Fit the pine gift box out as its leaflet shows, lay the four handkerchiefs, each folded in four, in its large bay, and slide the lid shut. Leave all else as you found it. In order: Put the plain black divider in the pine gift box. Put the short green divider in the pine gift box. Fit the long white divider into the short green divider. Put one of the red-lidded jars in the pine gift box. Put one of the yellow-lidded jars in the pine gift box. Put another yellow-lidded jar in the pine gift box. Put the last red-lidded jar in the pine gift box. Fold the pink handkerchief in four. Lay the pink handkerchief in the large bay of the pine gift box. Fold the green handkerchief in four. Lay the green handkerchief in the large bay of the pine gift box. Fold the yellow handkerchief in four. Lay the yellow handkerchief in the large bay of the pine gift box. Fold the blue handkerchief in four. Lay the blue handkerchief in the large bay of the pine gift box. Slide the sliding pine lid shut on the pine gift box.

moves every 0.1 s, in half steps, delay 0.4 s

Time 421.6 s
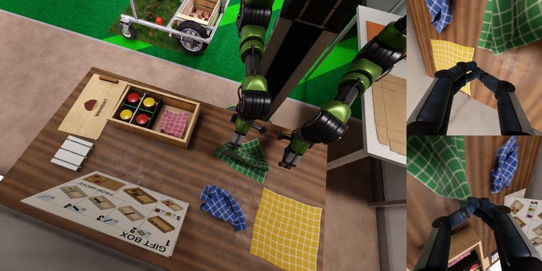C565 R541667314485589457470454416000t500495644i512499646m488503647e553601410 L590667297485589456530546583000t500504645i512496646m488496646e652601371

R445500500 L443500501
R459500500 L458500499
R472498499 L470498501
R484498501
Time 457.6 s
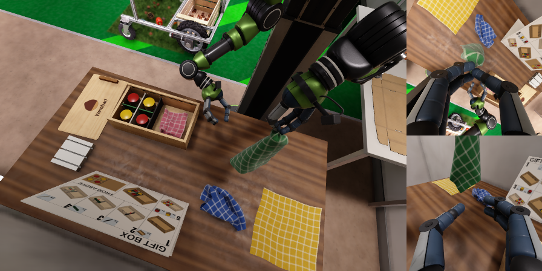C565 R529658338529521406408478467034t500474646i512525647m488525647e564601419 L555599300493598481403489476000t500505641i512493645m488493644e632596358

hold
hold
hold
hold
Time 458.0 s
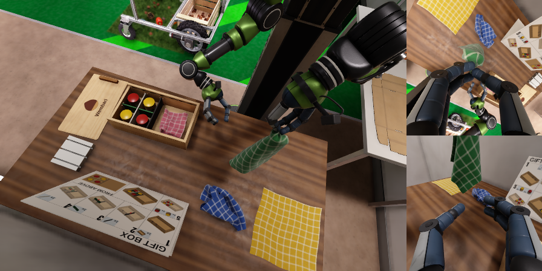C565 R529658338529521406408478467034t500474646i512525647m488525647e564601419 L555599300493598481403489476000t500505641i512493645m488493644e632596358

hold
hold
hold
hold
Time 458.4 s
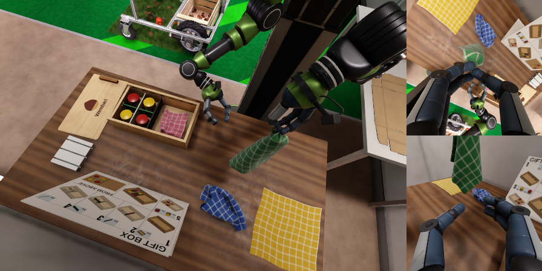C565 R529658338529521406408478467034t500474646i512525647m488525647e564601419 L555599300493598481403489476000t500505641i512493645m488493644e632596358

hold
hold
hold
hold
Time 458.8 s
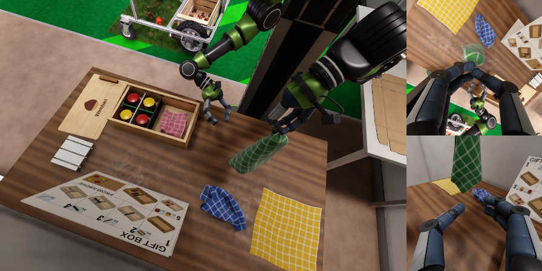C565 R529658338529521406408478467034t500474646i512525647m488525647e564601419 L555599300493598481403489476000t500505641i512493645m488493644e632596358

hold
hold
hold
hold
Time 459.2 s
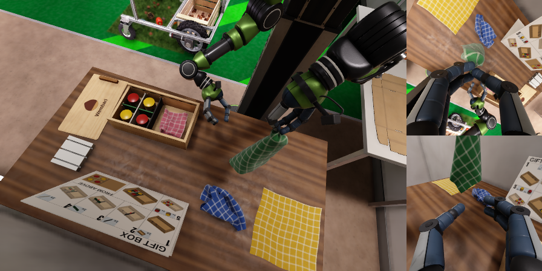C565 R529658338529521406408478467034t500474646i512525647m488525647e564601419 L555599300493598481403489476000t500505641i512493645m488493644e632596358

hold
hold
hold
hold
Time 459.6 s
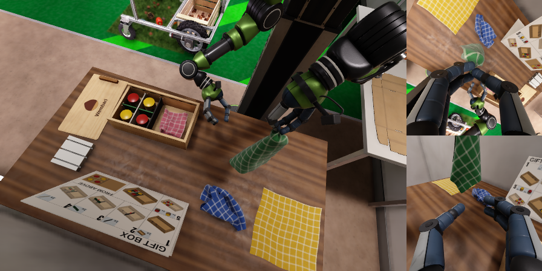C565 R529658338529521406408478467034t500474646i512525647m488525647e564601419 L555599300493598481403489476000t500505641i512493645m488493644e632596358

hold
hold
hold
hold
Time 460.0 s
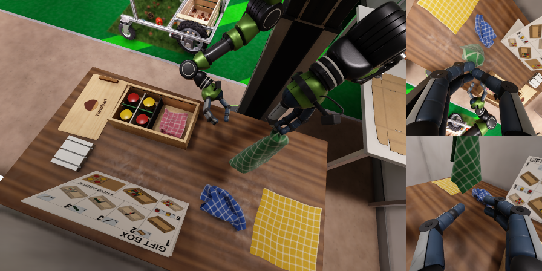C565 R529658338529521406408478467034t500474646i512525647m488525647e564601419 L555599300493598481403489476000t500505641i512493645m488493644e632596358

hold
hold
hold
hold
hold
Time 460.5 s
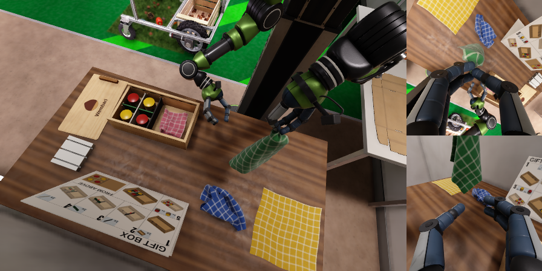C565 R529658338529521406408478467034t500474646i512525647m488525647e564601419 L555599300493598481403489476000t500505641i512493645m488493644e632596358

hold
hold
hold
hold
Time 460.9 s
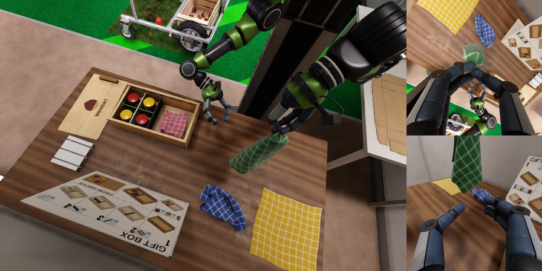C565 R529658338529521406408478467034t500474646i512525647m488525647e564601419 L555599300493598481403489476000t500505641i512493645m488493644e632596358

hold
hold
hold
hold
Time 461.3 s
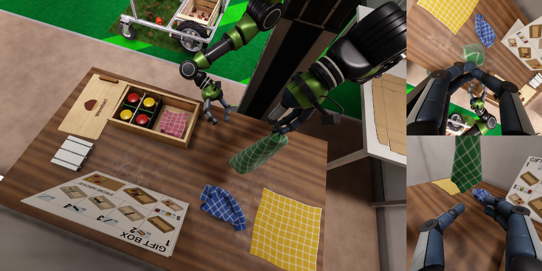C565 R529658338529521406408478467034t500474646i512525647m488525647e564601419 L555599300493598481403489476000t500505641i512493645m488493644e632596358

R499498499503502500500 L503498503497502500500
R496496496508502500500 L503500503497506500500
R490494487516506502500 L503502503497512500500
R485492478523508503500 L506504503496518498500
R477492470530510505500 L506506503493524498500
R471490464535512505500 L507506504492528500500
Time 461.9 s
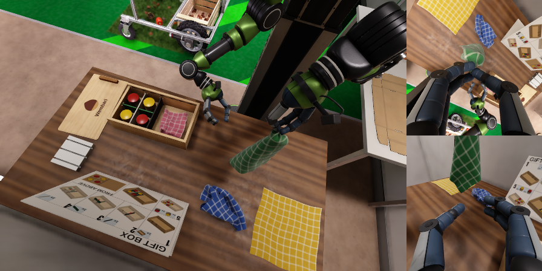C565 R529658338528522407408478467034t500474646i512525647m488525647e564601419 L555599300493598481403489477000t500505641i512493645m488493644e632596358

R468490461539514507500 L507506504492530500500
R468490461541514505500 L506506506493530498500
R470488460541514505500 L506506506492530497500
R470488460541514505500 L506508506492530497500
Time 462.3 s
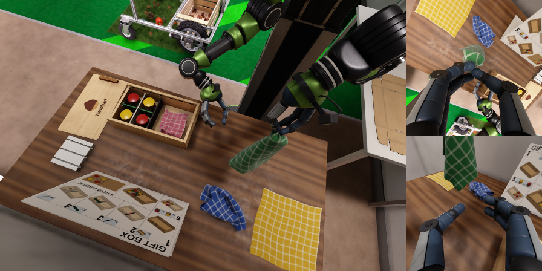C565 R525658334524535409407481468034t500474646i512525647m488525647e564601420 L556600300492597479401489488000t500505641i512493645m488493644e633597358

R471490458541514505500 L506508506490532498500
R474492458541516505500 L506508506490532498500
R480492456541516505500 L505508509492532500500
R488494456540516501500 L504510510492532500500
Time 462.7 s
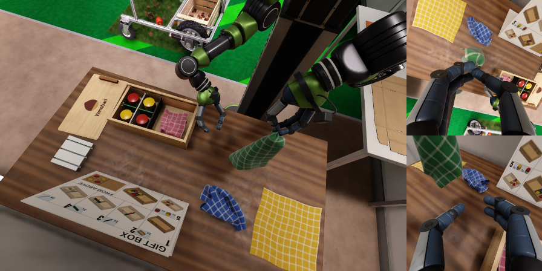C565 R520657328516556419405486472034t500474646i512525647m488525647e561601420 L556601301489596476401490505000t500505641i512493645m488493644e635597359

R494496453540518498500 L505510511492532500500
R500498450538520494500 L505510511490532501500
R505502451537520492500 L505510511490532501500
R510502449536520491500 L504510513490534501500
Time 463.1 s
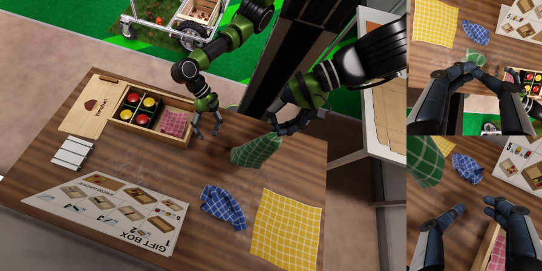C565 R515656321508574433403489477034t500474646i512525647m488525647e555601416 L557603302485595473403491524000t500504641i512493645m488493644e637598360

R513504449537520492500 L502510514489534503500
R514504448538522491500 L502512514489534503500
R515504447538522491500 L504512516489532503500
R515504447537522490500 L504512516490532501500
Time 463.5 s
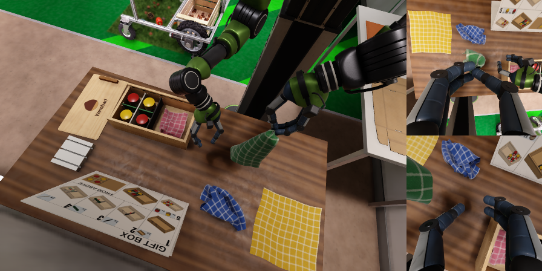C565 R515657313504587451401497486034t500474646i512525647m488525647e548601408 L557605303479593471409493542000t500504641i512493645m488493644e639598361

R518504450536520491500 L502512517490532501500
R521504452537520492500 L501510516490534501500
R528504457536516494500 L502510517490534504500
R535504461533512497500 L502510517490534504500
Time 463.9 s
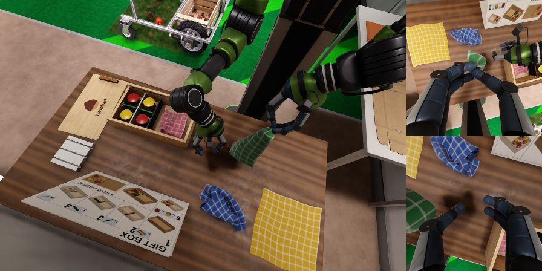C565 R517658304504595470400504499034t500474646i512525647m488525647e542599396 L557607305473591470419495559000t500504641i512493645m488493644e642599363

R545504469528508498500 L502510517489534503500
R552506476525504501500 L501510518487534504500
R554506482524500502500 L501508518487534504500
R556506483524498502500 L501508518489532505500
